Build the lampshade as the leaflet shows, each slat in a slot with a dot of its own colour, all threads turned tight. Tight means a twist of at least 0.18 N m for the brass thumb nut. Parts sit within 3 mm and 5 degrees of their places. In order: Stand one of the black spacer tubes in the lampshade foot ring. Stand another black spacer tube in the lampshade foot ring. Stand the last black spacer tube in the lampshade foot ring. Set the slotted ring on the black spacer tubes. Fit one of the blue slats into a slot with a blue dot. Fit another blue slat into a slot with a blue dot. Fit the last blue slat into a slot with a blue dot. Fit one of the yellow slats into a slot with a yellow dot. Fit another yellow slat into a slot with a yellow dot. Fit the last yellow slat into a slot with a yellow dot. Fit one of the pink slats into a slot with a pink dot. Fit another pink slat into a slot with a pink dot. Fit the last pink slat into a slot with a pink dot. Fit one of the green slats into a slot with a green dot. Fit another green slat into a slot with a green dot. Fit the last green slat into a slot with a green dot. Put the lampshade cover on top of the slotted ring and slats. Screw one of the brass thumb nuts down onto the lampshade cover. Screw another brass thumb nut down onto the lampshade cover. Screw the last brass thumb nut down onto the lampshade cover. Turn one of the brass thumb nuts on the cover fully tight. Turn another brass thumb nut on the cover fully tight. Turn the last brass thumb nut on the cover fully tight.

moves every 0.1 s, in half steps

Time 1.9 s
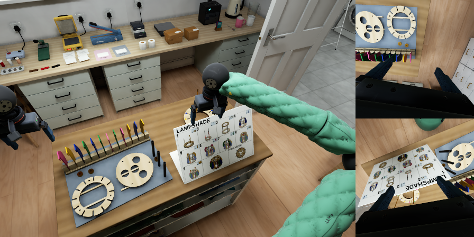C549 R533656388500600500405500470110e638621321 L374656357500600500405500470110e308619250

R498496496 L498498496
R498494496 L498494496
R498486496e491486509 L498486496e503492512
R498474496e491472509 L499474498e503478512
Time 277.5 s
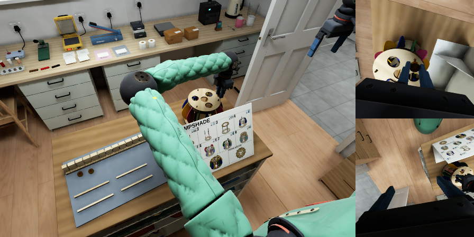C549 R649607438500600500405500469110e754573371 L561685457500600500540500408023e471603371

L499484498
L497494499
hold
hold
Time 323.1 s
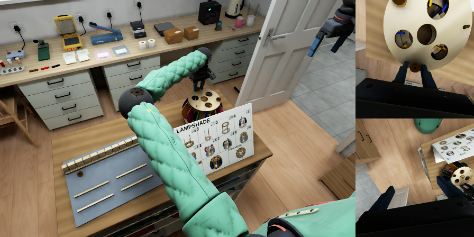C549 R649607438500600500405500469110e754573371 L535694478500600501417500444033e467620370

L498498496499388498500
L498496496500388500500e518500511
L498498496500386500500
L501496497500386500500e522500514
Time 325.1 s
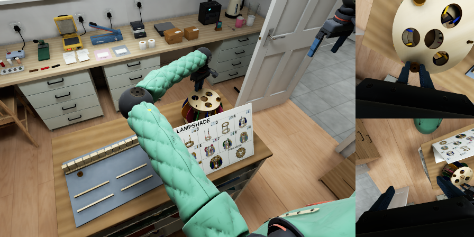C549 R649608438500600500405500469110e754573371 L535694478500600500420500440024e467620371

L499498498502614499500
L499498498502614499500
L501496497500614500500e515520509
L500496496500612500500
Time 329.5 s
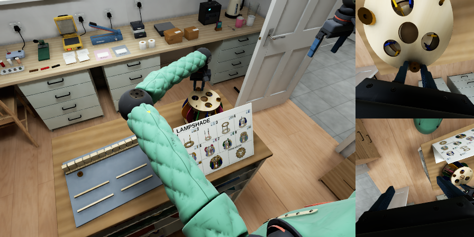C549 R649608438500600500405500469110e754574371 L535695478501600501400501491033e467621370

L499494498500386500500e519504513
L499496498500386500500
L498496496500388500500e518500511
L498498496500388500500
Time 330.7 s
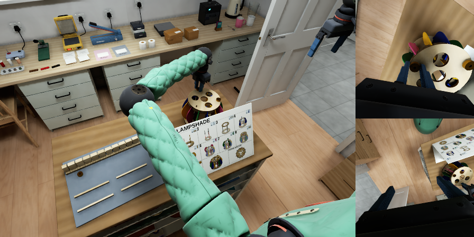C549 R649607438500600500405500469110e754574371 L535694478499600500562500421025e468617371

hold
hold
hold
L498498496502520499500e517506512
L498498496502562499500
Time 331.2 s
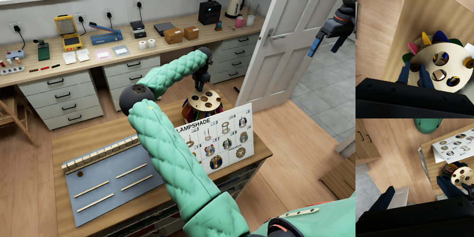C549 R649607438500600500405500469110e754573371 L535694478500600500553500415024e468617371

L498498496500598500500
L498498496500612500500e517518512
L498498496500612500500
L499498498500614500500
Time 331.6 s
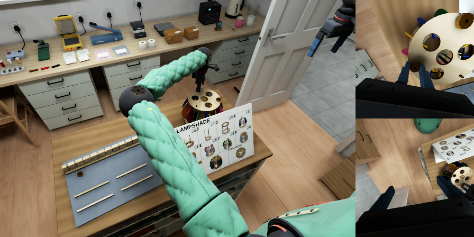C549 R649607438500600500405500469110e754574371 L535694478500600500479500402024e468618371

L499498498503614501500e514522511
L499498498502616499500
L498498496500614500500e516514510
L498498496500612500500
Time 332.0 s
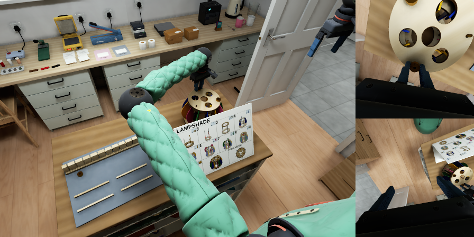C549 R649608438500600500405500469110e754573371 L535694478500600501415501448024e467620371

L499498498500612500500e515516509
L499498498500614500500
L499498498502616499500e517516512
L498498496502616499500
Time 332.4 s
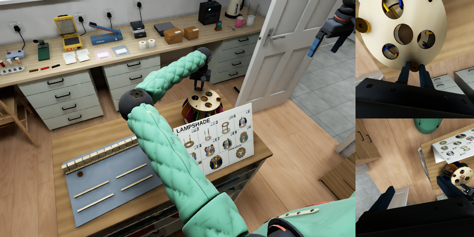C549 R649608438500600500405500469110e754574371 L535694478501600501404501526024e467621370

L498498496502614499500e513516509
L498498496500612500500
L500498496500610500500
L500498496501612502500e516516510
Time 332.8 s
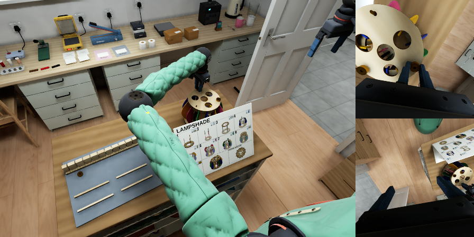C549 R649608438500600500405500469110e754573371 L535694478501600500443501582023e467623370

L500498496501612502500
L498498496500612500500e516512510
L498498496500614500500
L498498496502614499500e517512512
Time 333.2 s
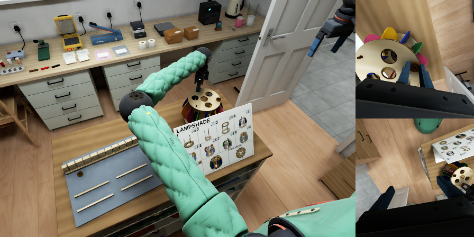C549 R649607438500600500405500469110e754573371 L535694478501600500530500596023e467624370

L498498496502614499500
L498498496500614500500e517512512
L498498496500612500500
L498498496502612499500e517512512
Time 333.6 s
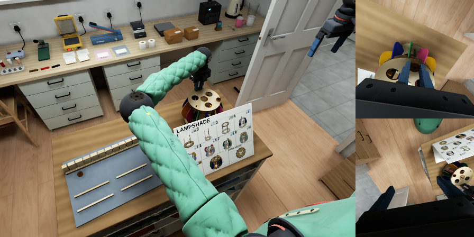C549 R649607438500600500405500469110e754573371 L535695478500600499589500545023e467625371

L498498496502614499500
L498498496502614499500e517510512
L498498496500610500510
L498498496500578500500
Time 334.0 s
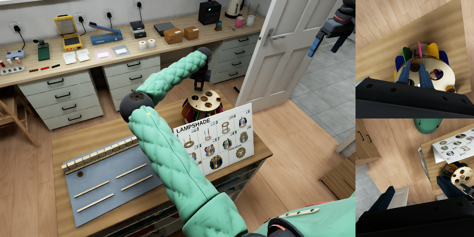C549 R649607438500600500405500469110e754573371 L535695478500600499595500469025e467625371

L498498496502534499500
hold
hold
hold
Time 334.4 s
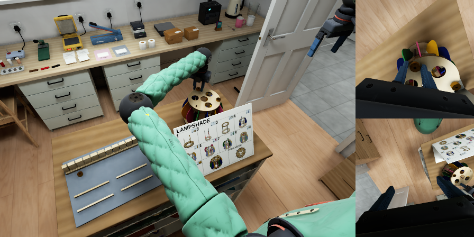C549 R649607438500600500405500469110e754573371 L534695478500600500593500462033e467625370

L500496496500456500500e520502515
L500496496500410500500
L499496498500388500500
Re490498511 L498498496500386500500e518508511
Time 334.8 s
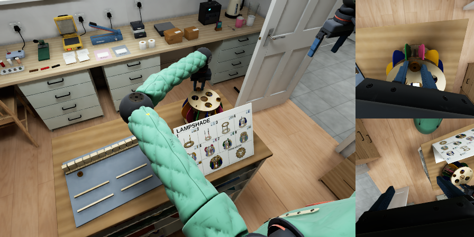C549 R649607438500600500405500469110e754573371 L535695478500600500598500521033e467625370

L498496496500388500500
L498494496500388500500e517504512
L498496496500386500500
L499496498500388500500e520504515
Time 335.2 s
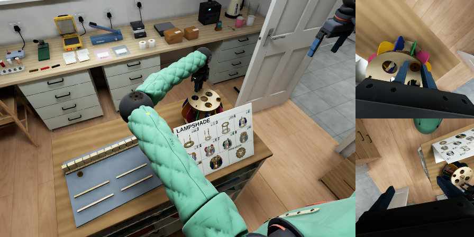C549 R649607438500600500405500469110e754573371 L535694478500600500552500585033e467624370

L499498498500386500500
Re489496510 L499496498501386502500e519502513
L498498496500384500500
L500496496500386500500e518502511
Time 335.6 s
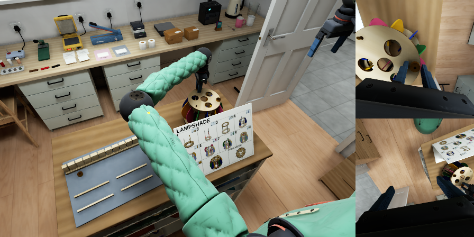C549 R649608438500600500405500469110e754573371 L535695478500600500474500597033e467623371

L498496496500386500500
L499494498500388500500e518504511
L498496496500388500500
L500496496500388500500e519504513
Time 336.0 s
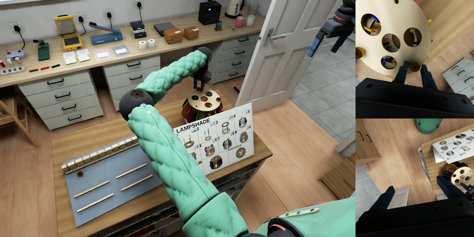C549 R649607438500600500405500469110e754573371 L535694478500600500413500549033e467622371

L500500496500386500500
L499496498500388500500e518504511
L498498496500388500500
L498496496500388500500e518498511
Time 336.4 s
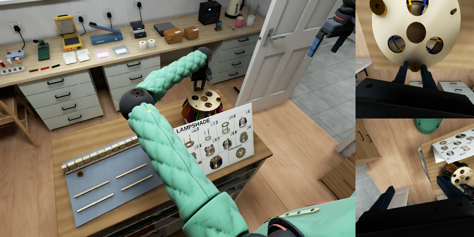C549 R649607438500600500405500469110e754573371 L535695478500600500404500471033e467621371

L498498496500386500500
L499494498500386500500
L501496497500388500500e518506511
L499496498500388500500
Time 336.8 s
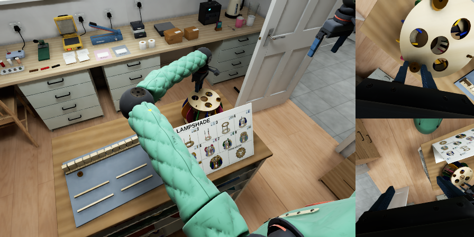C549 R649607438500600500405500469110e754573371 L535695478500600499454499411033e468620371

L498494496501388502500e518500511
L498496496501384502500
L500496496501386502500e518498509
L500498496502388499500
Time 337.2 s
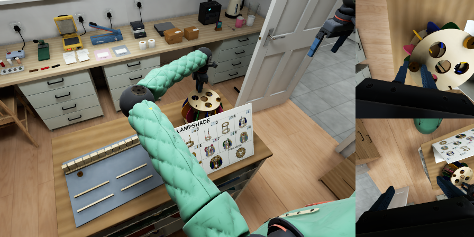C549 R649607438500600500405500469110e754573371 L535694478500600499533500406033e468618371

L499496498502408499479e519500513
L498498496500450500500
L499496498
hold
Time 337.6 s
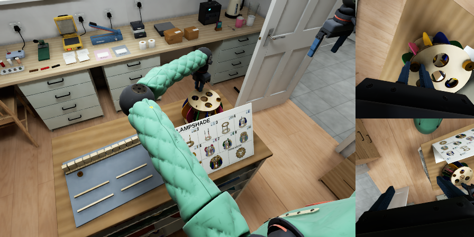C549 R649607438500600500405500469110e754573371 L535694478500600500561500421024e468616371

hold
hold
L498496496500520500500
L498496496500562500500
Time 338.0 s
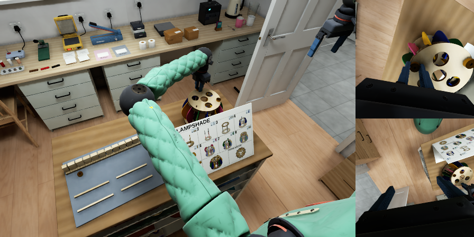C549 R649607438500600500405500469110e754573371 L535694478500600500553500415023e468617371

L498496496499596498500e512522508
L498496496499612498500
L498496496500612500500e517520512
L498496496500614500500e516516510
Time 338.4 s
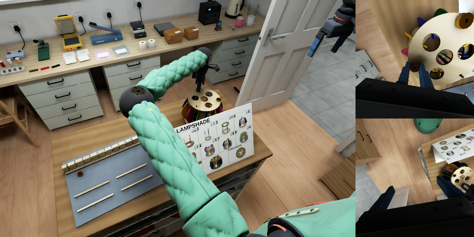C549 R649607438500600500405500469110e754573371 L535694478500600500478500402023e468619371

L499496498499612498500
L499496498499614498500e519518513
L498496496500614500500
L498496496500612500500e516514510
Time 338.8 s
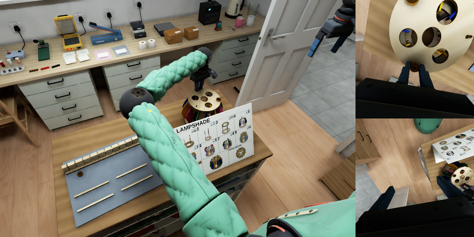C549 R649608438500600500405500469110e754574371 L535694478500600500415500448023e468620371

L498496496500614500500
L499496498500616500500e519516513
L500496496500614500500
L500496496499614498500e515514509
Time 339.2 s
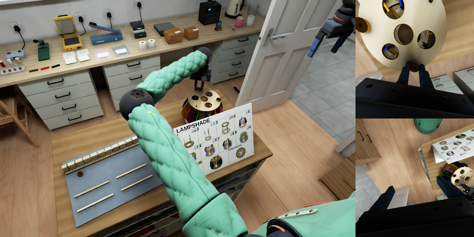C549 R649608438500600500405500469110e754574371 L535694478500600500403500525023e467622371

L498498496499614498500
L498496496500614500500
L498496496500614500500e515516509
L501498497499614498500
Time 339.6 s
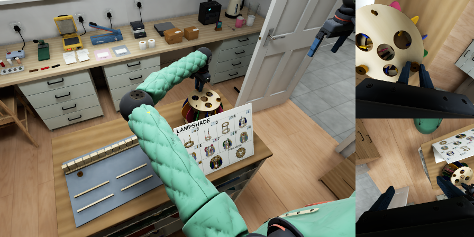C549 R649607438500600500405500469110e754573371 L535695478500600500452500587023e467623371

L500498496499614498500e519514513
L500498496499614498500
L498498496500616500500e515512509
L498498496500612500500
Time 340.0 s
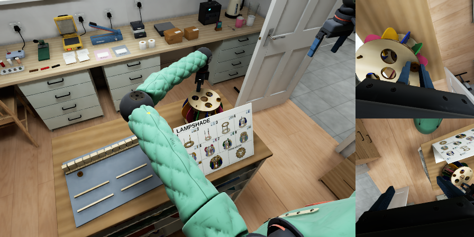C549 R649607438500600500405500469110e754573371 L535695478499600500529500596023e467624371

L498498496499614498500e516514510
L500498496499616498500
L500498496500614500500e516512510
L500498496500614500500
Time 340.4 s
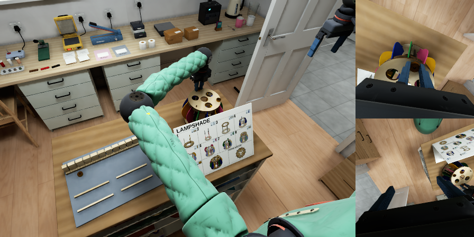C549 R649608438500600500405500469110e754573371 L535695478500600500590500544023e467625371

L498498496500614500500e516508510
L498498496500612500500
L497498495500610500510
L497498495500576500500e517510512
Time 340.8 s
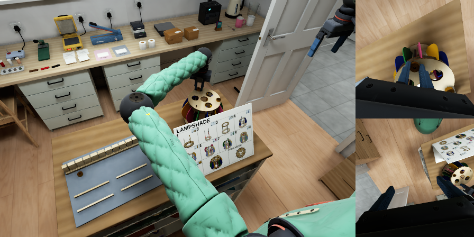C549 R649607438500600500405500469110e754573371 L535695478500600500595500469023e467625371

L498498496500536500500
hold
hold
hold
L496474495
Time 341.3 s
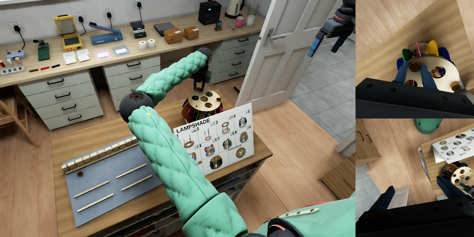C549 R649607438500600500405500469110e754573371 L535695478500600500593500462033e467625371

L489452490500496500500
L470440474500480500500
L448448458500462500500
L424466440499444498500e444488460
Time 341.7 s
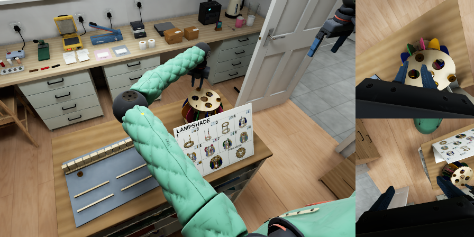C549 R649608438500600500405500469110e754573371 L530685474499600500597501475033e461620366

L411484431499432498500e434492449
L404494425500428500500
L402496422498426501500
L402498422498426501500e434502434
